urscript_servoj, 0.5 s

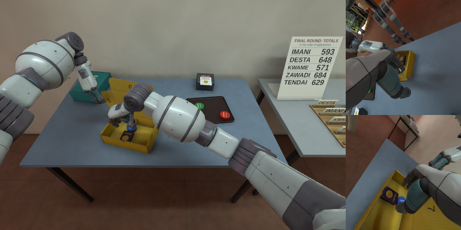R joints 53 16 -54 94 40 -68 -12, 678 125 126, 17 -8 -98, 43 90 0, 65, tips 21 15 153, 30 100 154, 5 101 155. L joints 83 21 -60 37 83 -105 -152, 848 251 195, 28 -13 -95, 92 32 23, 64, tips 21 -16 153, 30 -101 155, 6 -100 155. Torso joints 550. Base. Head -10 47. Camera 131 -13 750, 67 -12 -73, -17 -98 0
servoj([0.9249, 0.2758, -0.9382, 1.6447, 0.6978, -1.1934, -0.2150]) # right
rq_move(116) # right
set_thumb([0.021, 0.015, 0.153]) # right
set_index([0.030, 0.100, 0.154]) # right
set_middle([0.005, 0.101, 0.155]) # right
servoj([1.4464, 0.3697, -1.0517, 0.6542, 1.4549, -1.8306, -2.6502]) # left
rq_move(118) # left
set_thumb([0.021, -0.016, 0.153]) # left
set_index([0.030, -0.101, 0.155]) # left
set_middle([0.006, -0.100, 0.155]) # left
set_torso([0.550])
set_base([0.000, 0.000, 0.0000])
set_head([-0.1753, 0.8208])

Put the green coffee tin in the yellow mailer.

servoj([0.8339, 0.4898, -0.8613, 1.8713, 0.7561, -1.2266, -0.1867]) # right
rq_move(79) # right
set_thumb([0.021, 0.006, 0.153]) # right
set_index([0.030, 0.109, 0.154]) # right
set_middle([0.005, 0.109, 0.155]) # right
servoj([1.4469, 0.3703, -1.0515, 0.6552, 1.4548, -1.8306, -2.6498]) # left
rq_move(117) # left
set_base([0.000, 0.000, 0.0004])
